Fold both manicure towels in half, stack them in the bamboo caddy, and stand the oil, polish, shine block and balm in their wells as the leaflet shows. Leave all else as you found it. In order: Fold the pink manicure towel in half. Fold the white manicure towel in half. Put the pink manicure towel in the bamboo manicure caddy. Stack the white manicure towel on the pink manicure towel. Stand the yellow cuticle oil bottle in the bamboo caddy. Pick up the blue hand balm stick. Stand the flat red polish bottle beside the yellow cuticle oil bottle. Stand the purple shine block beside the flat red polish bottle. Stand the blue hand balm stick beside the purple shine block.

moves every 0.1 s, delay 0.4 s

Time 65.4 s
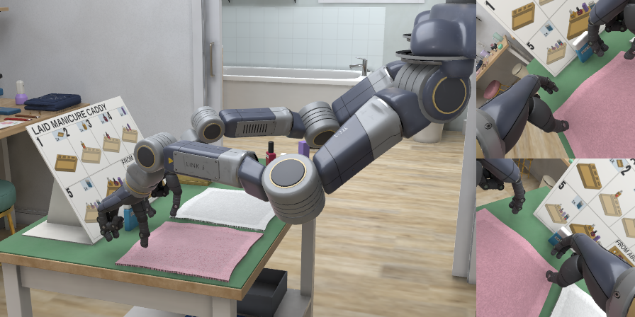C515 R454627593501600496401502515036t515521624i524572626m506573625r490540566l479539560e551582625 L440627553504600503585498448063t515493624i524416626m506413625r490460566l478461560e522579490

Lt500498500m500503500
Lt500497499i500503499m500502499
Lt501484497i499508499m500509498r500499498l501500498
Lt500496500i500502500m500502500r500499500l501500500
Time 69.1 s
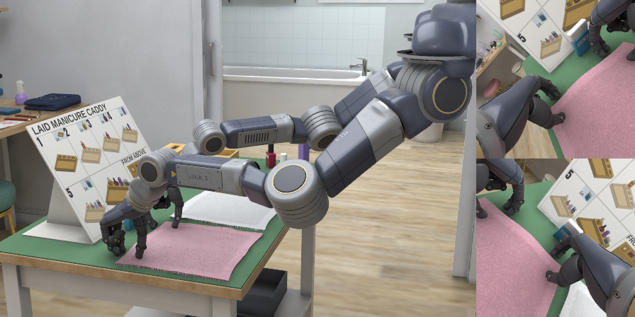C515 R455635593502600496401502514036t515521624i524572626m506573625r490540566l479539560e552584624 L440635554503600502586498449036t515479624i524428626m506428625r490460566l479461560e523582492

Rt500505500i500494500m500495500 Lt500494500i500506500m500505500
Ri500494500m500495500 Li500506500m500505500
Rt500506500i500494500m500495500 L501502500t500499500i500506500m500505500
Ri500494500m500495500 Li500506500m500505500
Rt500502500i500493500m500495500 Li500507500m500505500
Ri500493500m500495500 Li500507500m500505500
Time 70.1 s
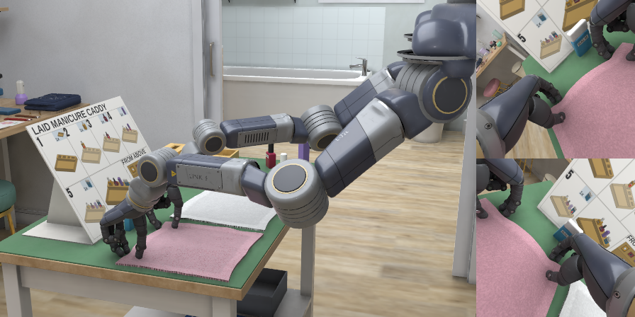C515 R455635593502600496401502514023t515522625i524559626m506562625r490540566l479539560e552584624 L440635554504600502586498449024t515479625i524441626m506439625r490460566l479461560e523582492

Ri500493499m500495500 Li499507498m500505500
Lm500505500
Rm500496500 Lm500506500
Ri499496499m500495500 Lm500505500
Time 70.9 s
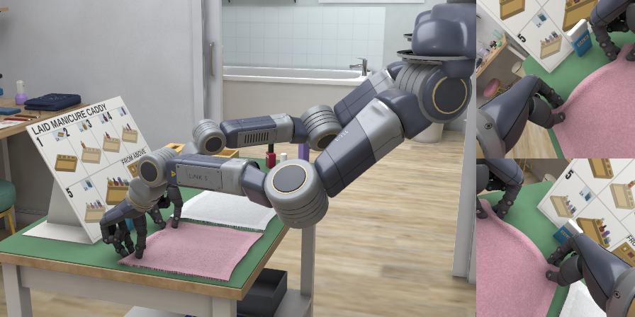C515 R455635593502600496401502514012t515522625i524548625m506550625r490540566l479539560e552584624 L440635554503600502586498449012t515479625i524452625m506452626r490460566l479461560e523582492

Rt502526492i497493497m499492496r500500497 Lr500500497
Rt502525492r500500497l501501497 Lt502478493r500500497l501499498
Rr500500497 Li496509496m500507497r500500497l500500498
Rt502525492i498491496m499493496r500500497l500500498 Lr500500497l500500498
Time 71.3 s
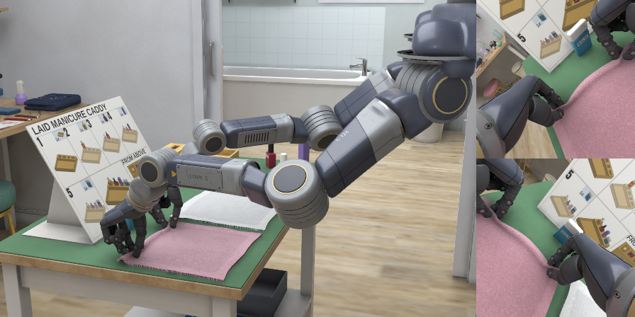C515 R455635593502600496401502514002t515528625i523545624m506546624r490540564l479539558e552584624 L440635554503600502586498449001t515471624i524454624m505455623r490460563l479461557e523582492

Rr500500497l500500498 Lt502477493m499508496l500500498
Rl500500498 Lr500499498l500499498
R501501502r500501497l500501498 L501501500
R501499502l500501498 L501499500r499499498l500499499
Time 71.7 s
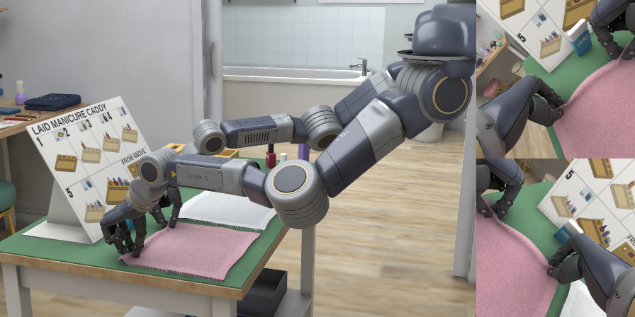C515 R455635593502600496401502514002t515529625i521545624m505546624r490540561l479540555e552584624 L440635554503600502586498449001t515471624i523454624m507456624r491460559l479460554e523583492

R502495502 L502495500r499499499l500499499
R505487501r500501499l500501499 L505487499
R508480499 L508479498r500499499l500499499
R514474496r499502499e501499510 L514473496t502477492r500499499e502494486
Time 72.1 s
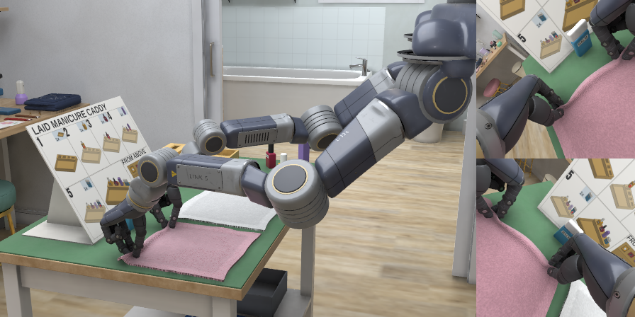C515 R455634593502600496401502514001t514529625i521546624m503545624r490541557l478541552e552584624 L440635554504600502586498449001t515470624i523454624m507455624r490459557l479459552e523582492

R520471493 L520471494r500498499
R527472492 L527473492
R532476490 L533476490
R536483489 L537482489
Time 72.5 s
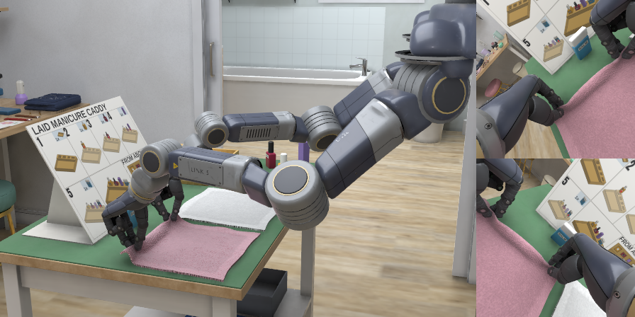C515 R458627592501600496401502514001t514530625i521546624m503545624r490542556l478542551e553585627 L443627553503600502586498449001t515470624i523454624m507455624r490458556l478458551e524581488

R539489488 L539488488e520507480
R540497487 L540497488e523510481
R539505488 L540506488e527515484
R537512488 L537513488
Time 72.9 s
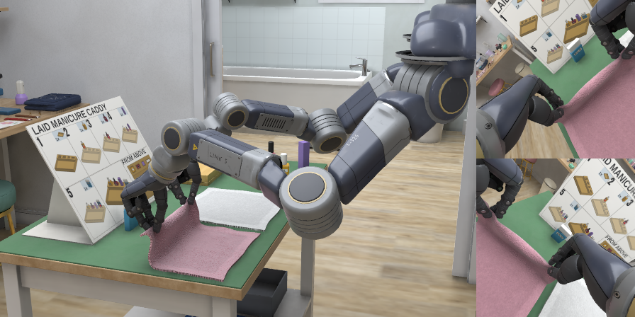C515 R471617588501600496401501514001t514530625i521546624m503545624r490543556l478542551e558589631 L456617548503600502586499449001t515470624i523454624m507455624r490457556l478458551e531584479

R534516489 L534516489
R529519491 L529518492
R524520493e517513501 L524519494
R518519495 L518519496
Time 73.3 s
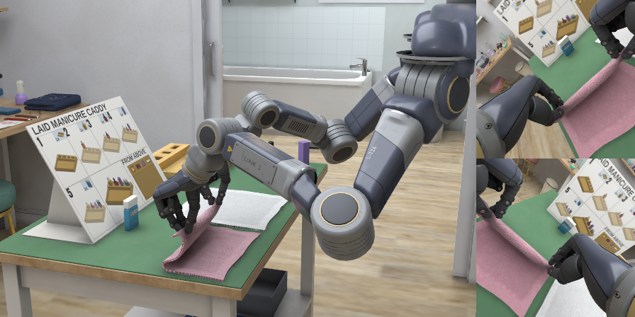C515 R487618582501600496401502514001t514530625i521546624m503545624r490543556l478542551e565597632 L473618542503600502586499449001t515470624i523454624m507455624r490457556l478458551e543590471

R512517497 L512517497
R508512498 L507512498
R505507499t503524492 L505507499
R502503500t502519494i501495498m502497498r500500501l501499501 L503503500t502481495i499504498m498503498r500501502l500501501
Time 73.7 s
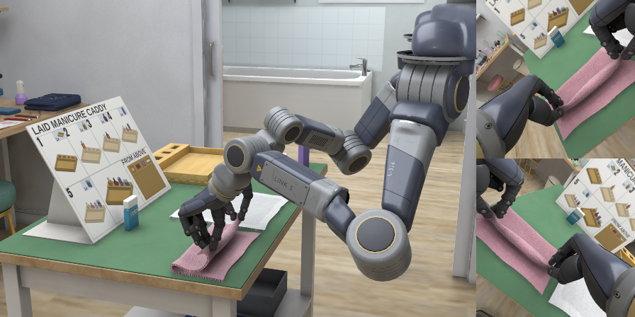C515 R498627578501600496401502514001t514530625i521546624m503545624r490543556l478542551e573603632 L483627539503600502586499449001t515470624i523454624m507455624r490457556l478458551e556597470

Rt501509498i503508501m503508501r500499504l501497503 Lt501491498i501491502m500492500r500501503l501501503
Rt500501499i502515502m502516501r500498508l501498507 Lt500499500i501485501m500483501r500502508l501503506
Rt500499500i501518501m502517501r500499505 Lt499503500i500487500m500482501r500501505l500502505
Ri500514500m501513501l500500504 Li499488499m500486501l500501503
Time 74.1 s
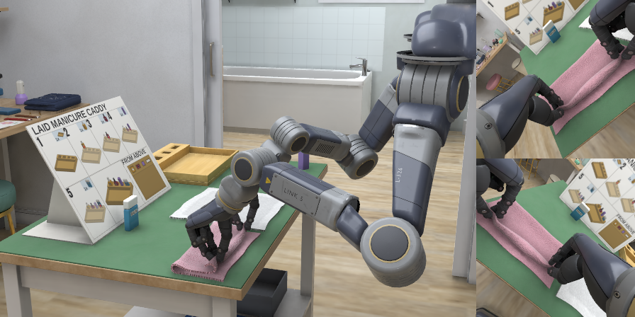C515 R500630578502600496401502514001t515529625i521546624m503546624r490542556l478542551e576605631 L485631538503600502586498449001t515470624i523453625m507455624r490457556l478458551e559599470

Ri500506500m501505501r500500502 Li500495500m500495501r500500502l500500502
Rt500499500i500501500l500500501 Lt500501500i500498500m500500501
Ri500499500m500499500r500500502 Lm500502500r500500502l501500502
Rr500500502
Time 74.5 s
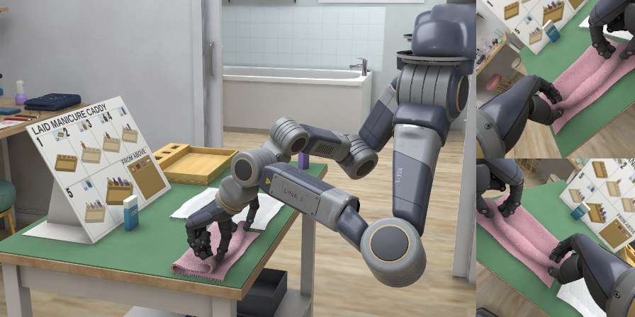C515 R500631578502600496401502514019t515530624i524564626m506564625r490541563l479539558e576605631 L485631538503600502586498449018t515470624i524437625m506435625r490459562l478461557e559599470

Lr500501501
Lr500501501l500500501
hold
hold
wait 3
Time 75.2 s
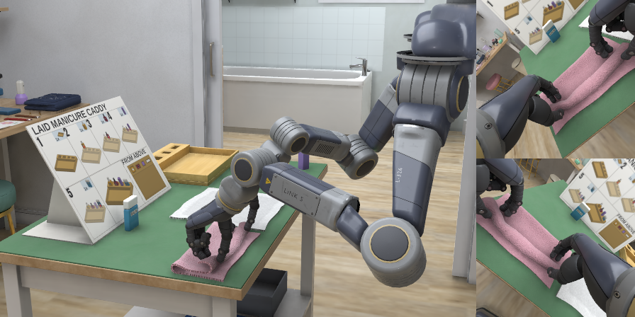C515 R500631578502600496401502514020t515529624i523565626m506565626r490541566l478539559e576605631 L485631538503600502586498449020t515471624i524435625m507436626r490460566l479461560e559599470

hold
R501495501 L501495502
R501491503 L501491504e492494498
R499488511 L499488511
R496488520t500496500i500504500m500504500 L495488520t500505500i500496500m500495500
R492491532t500492500i500507500m500508500 L491491532500501500500t500508500i500492500m500492500
R489494541500501500500 L489495542
R488498547i500504500e509499518 L488498547
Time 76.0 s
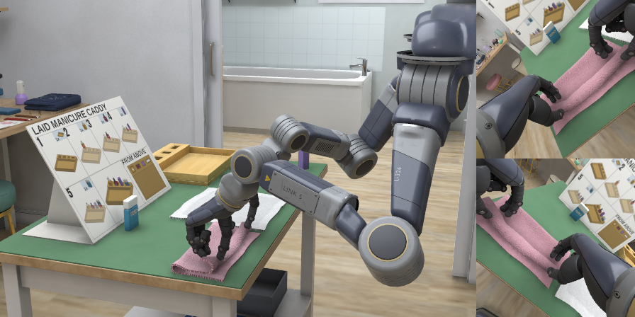C515 R500628579501600496401502514020t515529624i523565626m506565626r490541566l478539559e575604632 L485628539503600502586498449020t515471624i524435625m507436625r490460566l479461560e556598470

R488500550e509498519 L487500550i500499500
R488500551500501501500 L486500551500501501500
R487501551 L486500551e468486535
R487501551500501500500 L487501550e471485537
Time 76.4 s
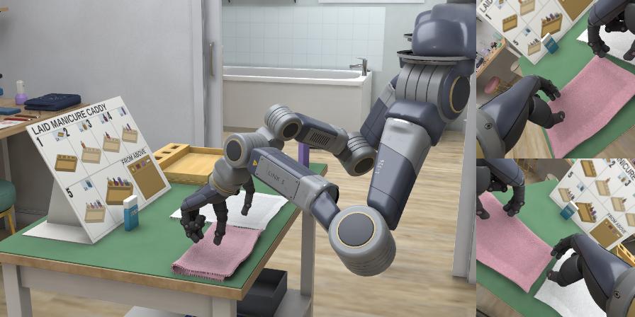C515 R495625593502600496401502515034t515522624i523571626m506572626r490541566l478539559e578604638 L481625554504600502585498448035t515478624i524428625m507428626r490460566l479461560e542595479

R488501550 L487501550501501501500e474485540
R488501550500501500500 L486501550
R487500550 L486501550500501500500
R487500550501501501500 L486501550500501500500
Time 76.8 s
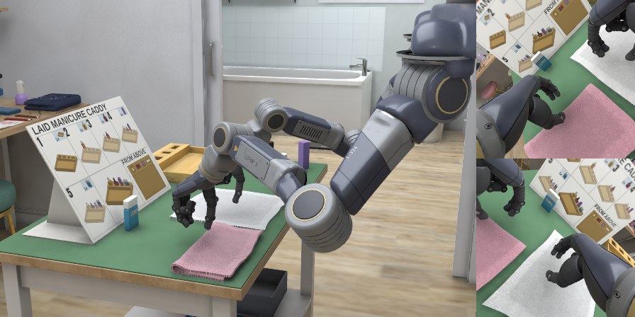C515 R490625616501600496401502516036t515522624i524572626m506572626r490541566l478539559e582603645 L475626577504600501585497447036t515479624i524428625m507428626r490460566l479461560e528589495

R488501549 L486500549
R489500544500501500500 L488500544501501501500
R490499537e493487512 L490501536
R494500525e495490509 L492500525
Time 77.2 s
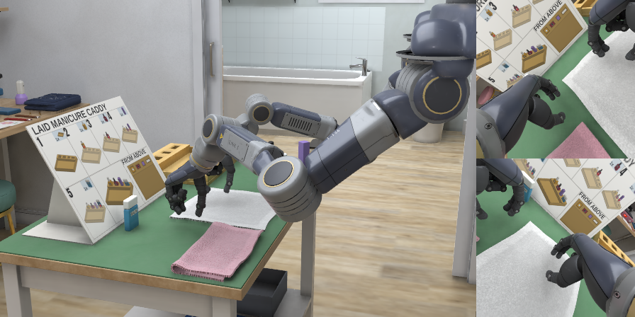C515 R484626638502600495401502517036t515522624i524572626m506572626r490541566l478539559e582599651 L469627599504600501584497446036t515479624i524428625m507428626r490460566l479461560e520582515

R497500515e497494505 L494500515
R499499506e498497502 L497500505
L500499500
hold
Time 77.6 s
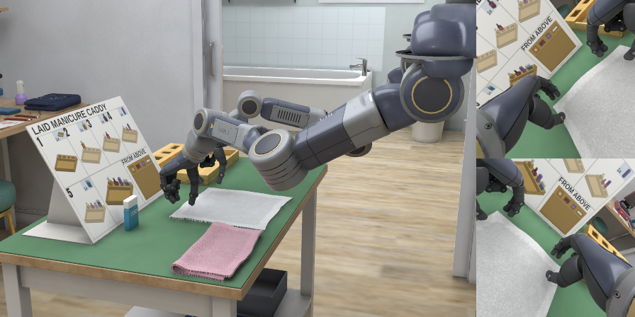C515 R479627657502600495402503518036t515522624i524572626m506572626r490541566l478539559e580595656 L464627618504600501584497445036t515479624i524428625m507428626r490460566l479461560e519576533

hold
R501499499
hold
R500499498 L501499497
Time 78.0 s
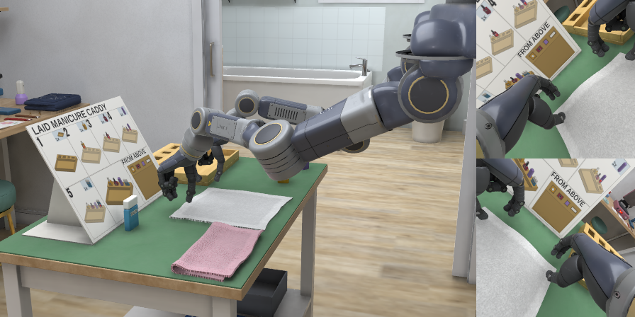C515 R479627660501600496402502518036t515522624i524572626m506572626r490541566l478539559e580594656 L463627621504600502584498445036t515479624i524428625m507428626r490460566l479461560e519575535

R500499497
hold
hold
L501499499
hold
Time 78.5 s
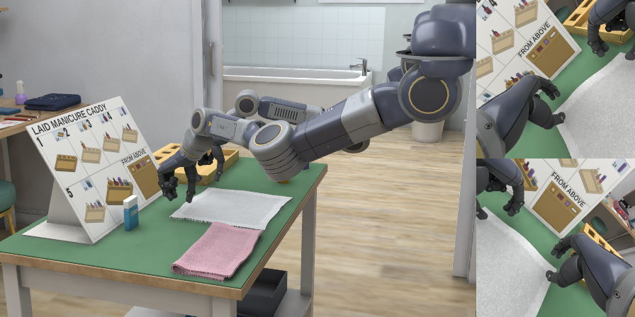C515 R478627659501600496402502518036t515522624i524572626m506572626r490541566l478539559e579594656 L462627620504600502584498445036t515479624i524428625m507428626r490460566l479461560e519575534

R500501499 L500501498
R500504499 L500504498
R500509499 L501509498
R500513499 L501513498
R501514498 L501514498
R501513499 L501512498
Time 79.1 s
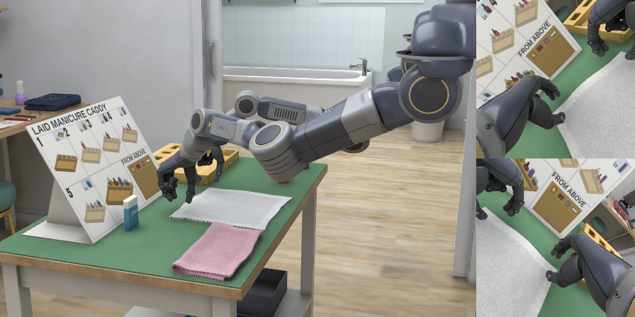C515 R478628659502600496402502518036t515522624i524572626m506572626r490541566l478539559e579594656 L462628620504600502584498445036t515479624i524428625m507428626r490460566l479461560e519575534

R500508499 L501508498
R501504499 L501504499
R501502499 L501502499
hold
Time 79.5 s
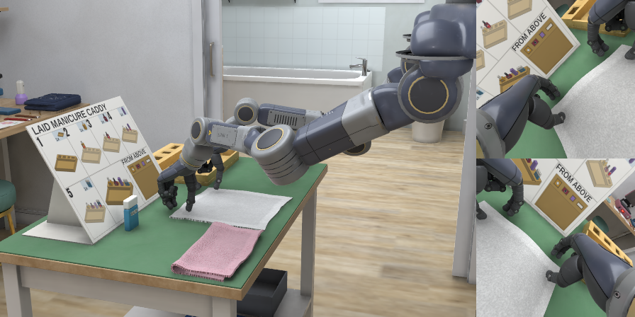C515 R478634659502600496402502518036t515522624i524572626m506572626r490541566l478539559e580596654 L462634620504600502584498445036t515479624i524428625m507428626r490460566l479461560e521577535

hold
hold
Rt500505500i500494500m500495500 Lt500496500i500505500m500505500
hold
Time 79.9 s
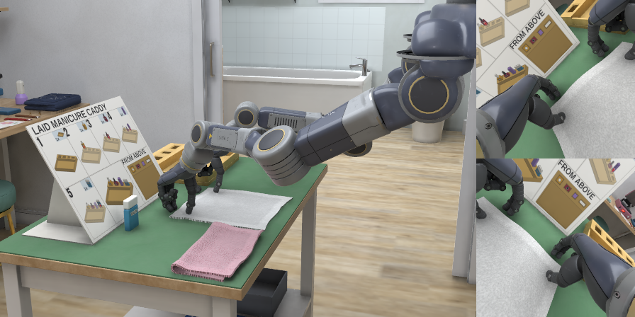C515 R478635659501600496402502518036t515522624i524572626m506572625r490541566l478539559e580596654 L462635620504600502584498445036t515479624i524428625m506428625r490460566l479461560e521578535

Ri500494500m500495500 Lt500495500i500505500m500505500
Rt500505500i500494500m500494500 Li500505500m500505500
Rt500506500i500494500 Lt500495500i500505500m500505500
Ri500494500m500494500 Li500505500m500505500
Rt500502500i500494500m500494500 Lt501497500i500505500m500505500
Rt500501499i500494499m500494499 Lt501499500i500505500m500505500
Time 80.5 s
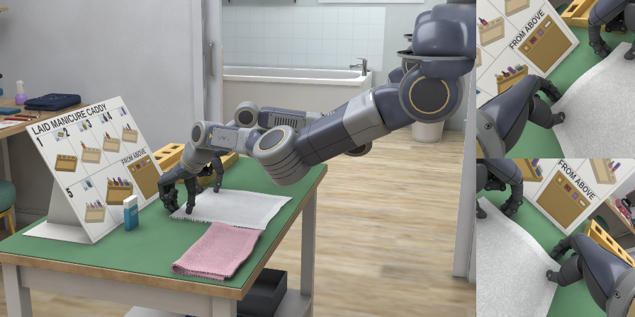C515 R478635659502600496402502518028t515523625i524566626m506567626r490541566l478539559e580596654 L462635620504600502584498445030t514478624i524433625m506433625r490460566l479461560e521578535

Ri500493499m500494499 Li500505500m500505500
Ri500494500m500495500 Li500505500m500506500
Rm500496500 Li500506500m500506500
Ri500495500m500495500 Li500506500m500506500
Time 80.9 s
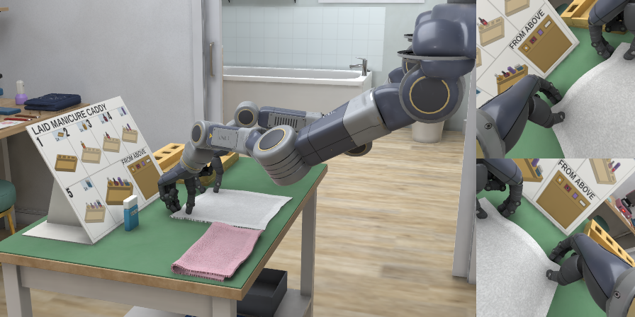C515 R478635659502600496402502518020t515523625i524558626m506559626r490541566l478539559e580596654 L462635620504600502584498445023t515477625i524439625m506440626r490460566l479461560e521577535

Ri500494499m500495500 Li499507500m500506500
Rm500495500 Li499507499m500506500
Rt501508499i499497499m500498499 Lt501490498i499504498m500503498
Rt501517497i498495498m499495497r500500498l501500499 Lt501481496i498507497m499506496r500500498l500500498
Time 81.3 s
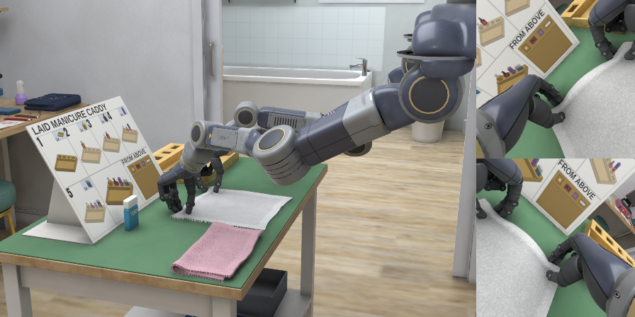C515 R478635659502600496402502518015t515522624i524552626m506553625r490541566l478539559e580596654 L462635620504600502584498445017t515478625i524445626m507447626r490460566l479461560e521577535

Rt502525494i497492497m499492495r500500497l501500497 Lt502474493i497509496m499508494r500500497l501500497
Rt502525493i497491496m499491495r500500497 Lt502475493m499508496r500500497
Rm499492496r500500497l501500497 L500502498i497509496r500500497l501499497
Rm498491496r500500497 Lt502478493i497510496m498508496r500500497
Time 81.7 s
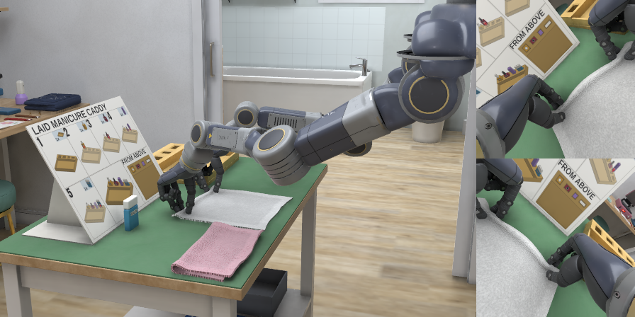C515 R478635659502600496402502518009t515524624i524547624m506549625r490541566l478539559e580596654 L462635620504600502584498445009t515477624i523452625m507453625r490460566l479461560e521578535

Rt502522493r500500497l500500498 Lm498509496r500500497l500500498
Rr500500497l500500498 Lt503478493r500500497l500500498
Rt502523492m497491495l500500498 Ll500500498
R501499499r500501497l500501498 L501501498i497510495r500499497l500499498e498497499
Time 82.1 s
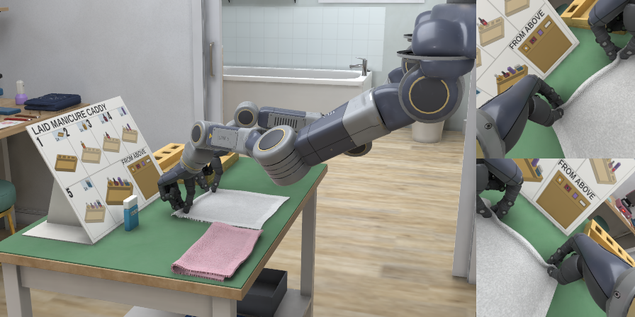C515 R478635659502600496402502518000t515530624i524545624m507546624r490540562l479540556e580596654 L462635620504600502584498445001t515470624i523452625m507454624r490460562l479460556e521578535

R501496499 L501498497t503477492l500499498
R503490499l500501499 L503491497m501507495
R506482498r500501499l500501499 L506483496r499499499l500499499
R511475495 L511476495t503477493
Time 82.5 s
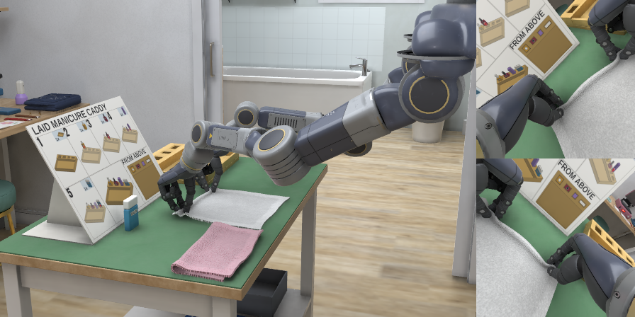C515 R478635659502600496402502518000t515531624i524545624m507546624r490540559l479540553e580596654 L462635620504600502584498445001t514470624i522453624m504456624r490460558l479460553e520577535

R517472493r500501499l500501499 L517472492r499498499
R523472490r499501499 L523472490
R529474488e515504504 L529474488
R534479486 L534479486
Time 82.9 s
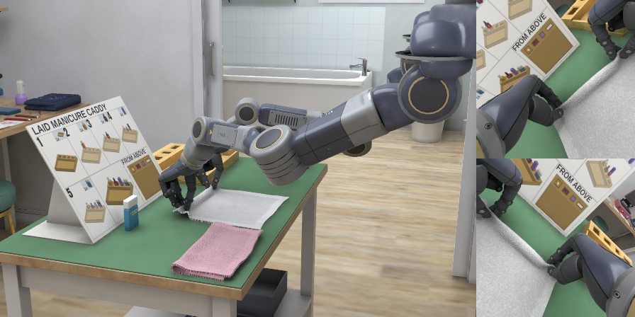C515 R480630658501600496402502518000t515531624i524545624m507546624r490542557l478541551e581596655 L464630619504600502584498445001t514470624i519453624m507455625r490458556l478459551e519577531

R537486485r500501500 L538486485e501507481
R538494485 L539495485e503509483
R539502485 L538502485
R538510485 L538510485
